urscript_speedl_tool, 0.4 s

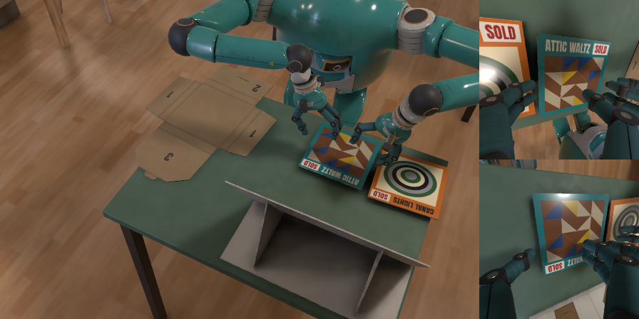R 215 997 907, 32 93 -18, 83 -37 -42, 73, tips 0 -46 146, 12 44 147, -12 44 147. L 339 997 842, -33 93 16, -83 -37 42, 72, tips 0 45 146, 12 -44 146, -12 -45 147. Base. Camera 1075, 0 78 63, 100 0 0

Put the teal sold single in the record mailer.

speedl(in_tool([0.004, -0.052, 0.015, 0.00, 0.00, 0.00]), a=5) # right
rq_move(108) # right
set_thumb([0.000, 0.000, 0.000]) # right
set_index([0.000, 0.000, 0.000]) # right
set_middle([0.000, 0.000, 0.000]) # right
speedl(in_tool([-0.007, -0.006, 0.081, 0.00, 0.00, 0.00]), a=5) # left
rq_move(109) # left
set_thumb([0.000, 0.000, 0.000]) # left
set_index([0.000, 0.000, 0.000]) # left
set_middle([0.000, 0.000, 0.000]) # left
set_base([0.000, 0.000, 0.000])
